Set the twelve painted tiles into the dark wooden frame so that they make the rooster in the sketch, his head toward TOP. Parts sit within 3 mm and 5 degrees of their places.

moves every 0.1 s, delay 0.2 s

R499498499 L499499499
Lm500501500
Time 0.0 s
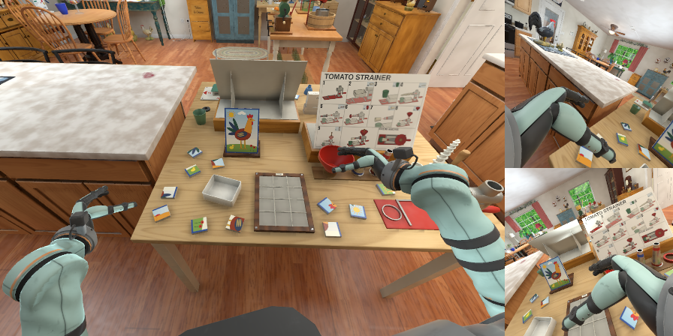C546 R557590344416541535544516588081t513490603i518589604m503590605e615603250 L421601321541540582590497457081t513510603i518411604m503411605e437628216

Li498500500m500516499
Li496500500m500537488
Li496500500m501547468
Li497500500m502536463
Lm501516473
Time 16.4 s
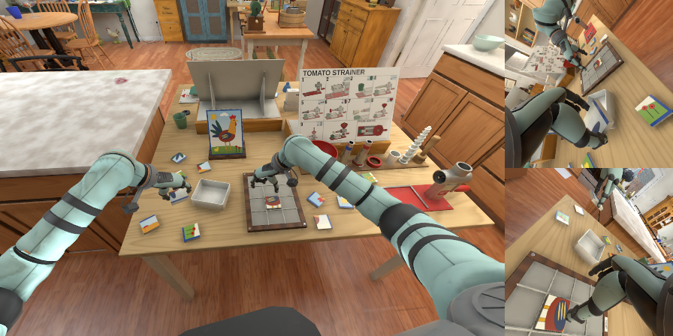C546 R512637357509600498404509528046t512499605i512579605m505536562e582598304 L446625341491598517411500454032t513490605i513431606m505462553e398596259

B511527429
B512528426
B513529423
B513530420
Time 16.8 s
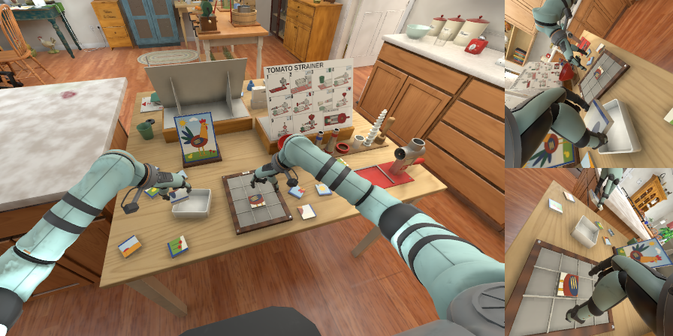C546 R512637357509600498404509528046t512499605i512579605m505536562e582598304 L446625341491598517411500454032t513490605i513431606m505462553e398596258

B513530420
B513530420
B513530422
B512529425
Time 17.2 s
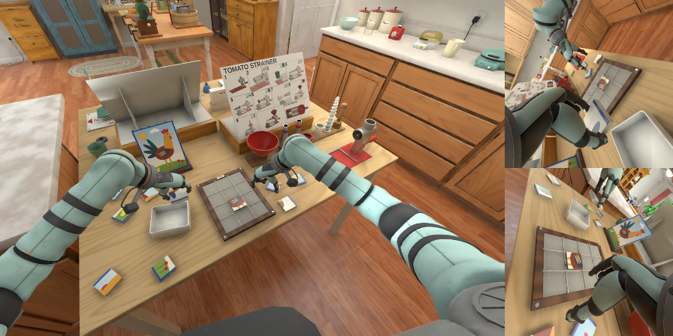C546 R512637357509600498404509528046t512499605i512579605m505536562e582598305 L446626341491598517411500454032t513490605i513431606m505462553e398596258

B511527428
B511525433
B510524439
B508521446
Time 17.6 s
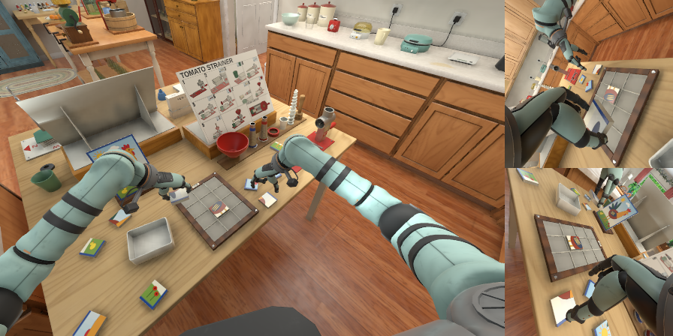C546 R513637357509600498404510528046t512499605i512579605m505536562e582598304 L446626341491598517411500454032t513490605i513431606m505462553e398596258

B507518453
B506515461
B504512470
B503508479
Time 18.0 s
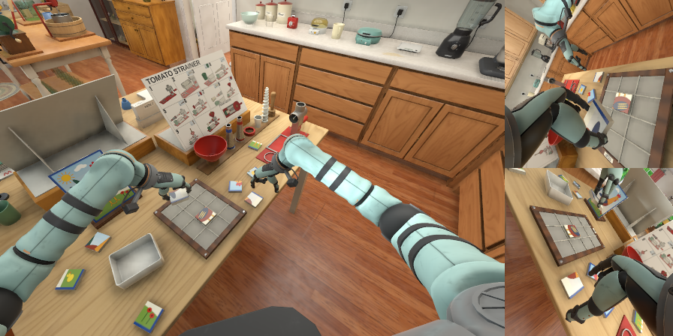C546 R513637356509600498404510528046t512499605i512579605m505536562e583598303 L446626341491598517411500454032t513490605i513431606m505462553e398596259

B502504488
hold
hold
hold
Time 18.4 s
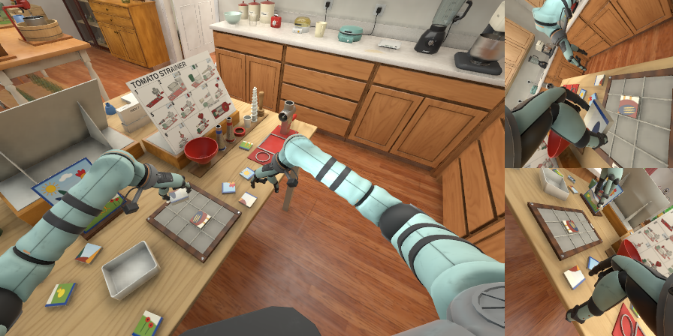C546 R513637356509600498404510528046t512499605i512579605m505536562e583598302 L446626341491598517411500454032t513490605i513431606m505462553e398596260

hold
hold
R496502500503502499500 L500501497500504499500
R491507500506504498500 L501505494501510499500
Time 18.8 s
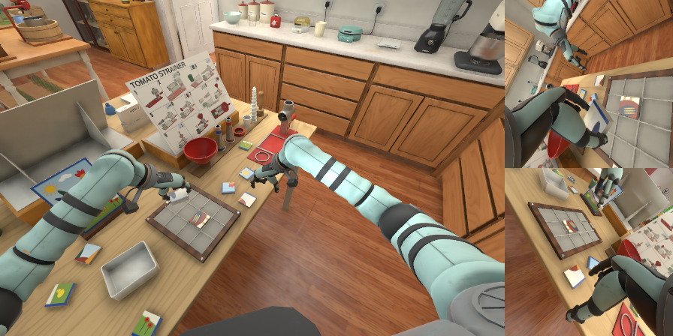C546 R512637356509600498404509528046t512499605i512579605m505536562e582598302 L446626341491598517411500454032t513490605i513431606m505462553e397596261

R484515501511508497500 L502511489502518499500
R478521502515511497500 L502516485502525498500
R475524502518512497500 L503520481504532498500
R475523502518512497500 L504523479506536498500
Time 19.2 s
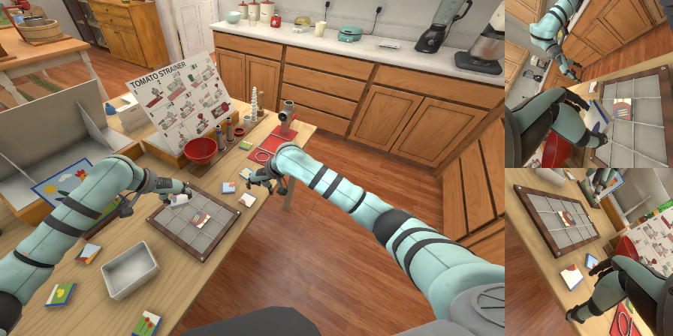C546 R507642358513599509408509537046t512499605i512580605m505536562e580601300 L446630338497598520404502473032t513490605i513431606m505462553e397597259

R481517502514509499500 L504525479507537498500
R488510501510505500500 L504525481508536499500
R495504499 L503522484508529500500
R499500499502501500500 L503519488506521501500e510508500
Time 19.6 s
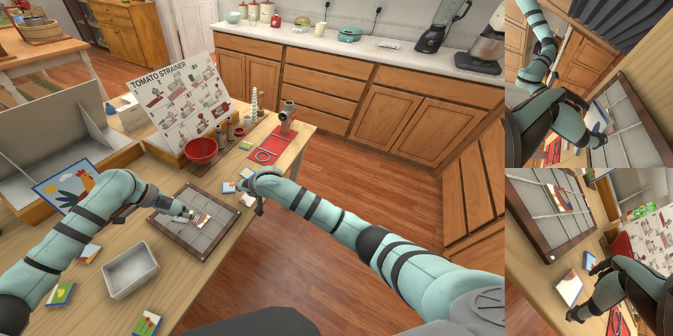C546 R499651360518594527414502552046t512499605i512580605m505536562e571609295 L449641330512595527404505527032t513490605i513431606m505462553e400601258

L502513492504513501500
L501508496502506500500
L500503498
L500499499500500501500
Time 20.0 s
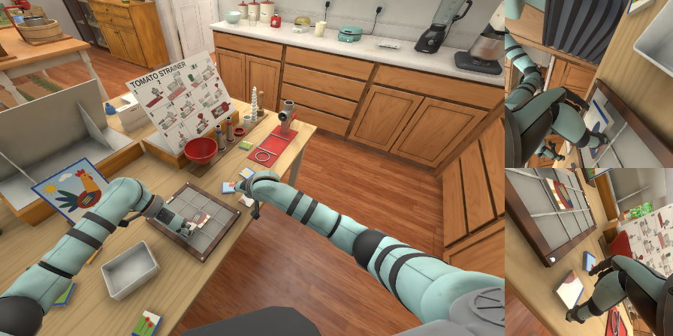C546 R497652360519593530415500553046t512499605i512580605m505536562e569611293 L450648326520593530415501553032t513490605i513431606m505462553e403604258

hold
hold
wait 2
L501499499
R501499499
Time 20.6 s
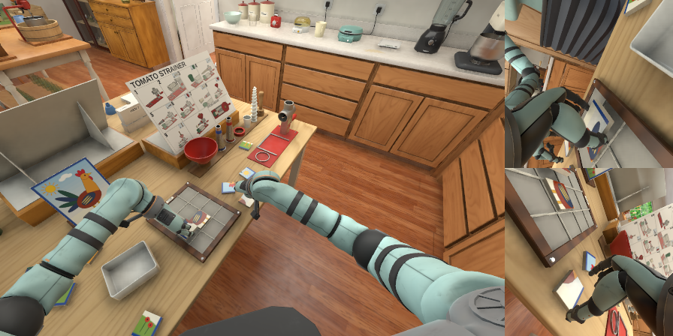C546 R497652360519593530415500553046t512499605i512580605m505536562e569611293 L450649326520593530415501553032t513490605i513431606m505462553e403604258

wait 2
R501500499 L501499499
R501502499 L501501499
R500505498 L501503499500501500500
R500508498t500502500i500498500 L501505499
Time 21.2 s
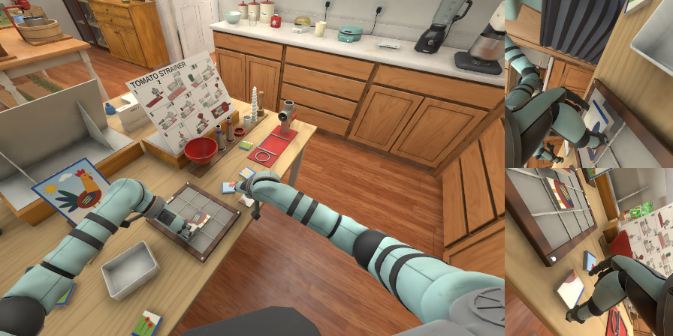C546 R498652360519593530415500553046t512499605i512580605m505536562e570611293 L450649326520593530415501553032t513490605i513431606m505462553e403604258

R501509499t500507500i500492500 L501506499
R501508499t500511500i500488500 L501506499
R500505499t500510500i500489500 L500504499
R500502499t500508500i500496500 L500503499
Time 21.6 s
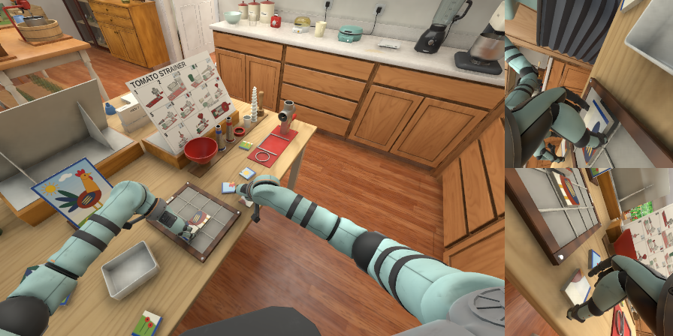C546 R498656360519593530415500553040t512503605i512575605m505536562e569611292 L450652325520593530416501554032t513490605i513431606m505462553e405605258

R500500499t501499500 L500502499
Rt501503500i501495500m500500499
Rt501508499i501490499m500500497
hold
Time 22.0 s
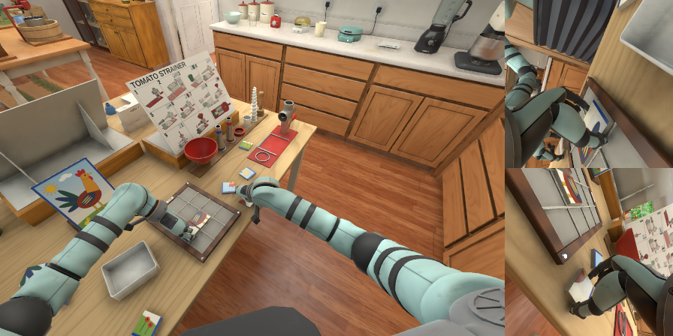C546 R498658360519593530415500553033t512507605i512570605m505536562e569612292 L450654326520593530416501554032t513490605i513431606m505462553e405605258

Rt501511499i501488499m500500497
Rt501512499m500500497
Ri501488499 L501499499t500491499i500508499
R500496499t501512499m500500497 Lt500497500i500503500
R500493499 Lt500501500i500499500
R501485498 L500498499t500502500i500499500
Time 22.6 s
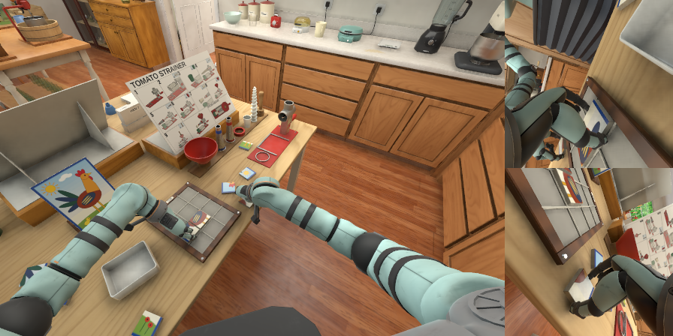C546 R498658360519593530415500553031t513508604i512568605m505536557e569612292 L450655326520593530416501554032t513490604i513430605m505462553e406605258

R501478496501500502500m500500498 Lt500502500i500498500
R502473490501499506500 Lt500502500i500498500
R502472485501498509500 Lt500505500i500496500m500500501
R503476481502498512500t500512499m500501499 L500495499t500504500m500501504
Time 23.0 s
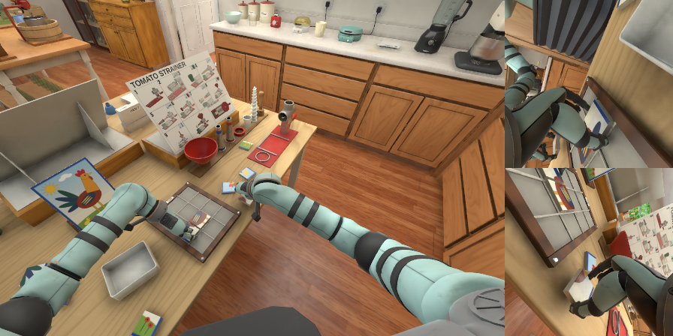C546 R498651358516594531415497553031t513508604i512568605m505536555e570611292 L450654325520593530416501554035t513493605i513428605m505462553e406605258

R503483479502498514500 L499491498m500500505
R503490482501498512500 L492487497500499500500t500505500i500495500m500500505
R502496487501499509500 L482485495500497500500m500500505
R500499493 L468484492500496500500m500501504
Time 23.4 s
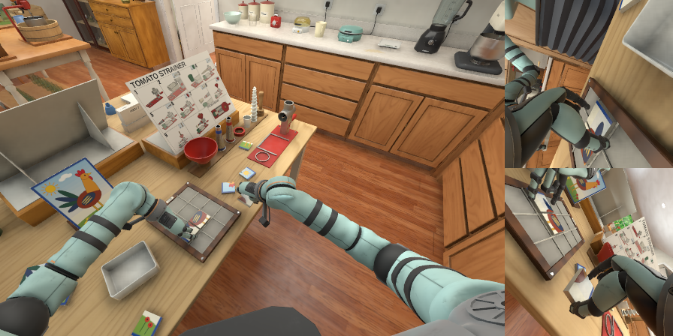C546 R498642351498594533416481550032t513508604i512568605m505537553e579613286 L449652325520593530416501554041t513497605i513425605m505463557e405605258

R500499497 L457484489499494500500
R500498499500499500500 L449485488499493500500
R500498499 L444486486499493500500m500500501
L442486486499492500500
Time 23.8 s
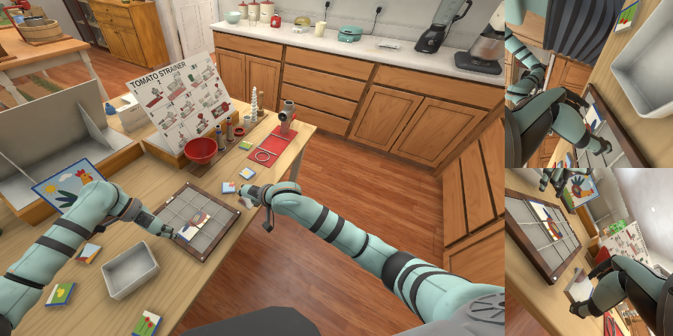C546 R498642348493594534416476549032t513508604i512568605m505537553e582614283 L434646322517593531412501547046t513501605i513421606m505464562e396602252

L442487486499492501500
R501499499 L443487486500492501500
L443487486500492501500
L445489486499492501500
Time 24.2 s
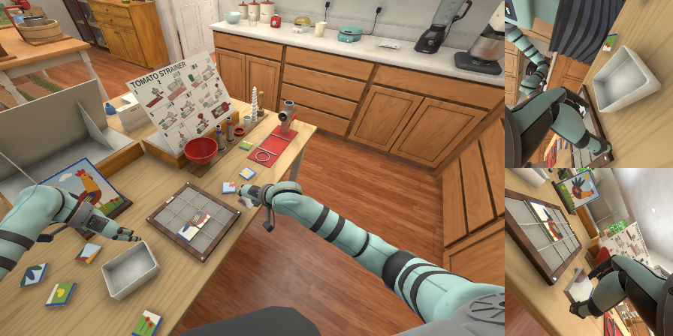C546 R498642348492594534416476549032t513508604i512568605m505537553e583614283 L408640316513594532407501536047t513501605i513421606m505463562e384595242

L449494487499493501500
L459506490500494501500
L471518492500496501500
L484526495500498501500
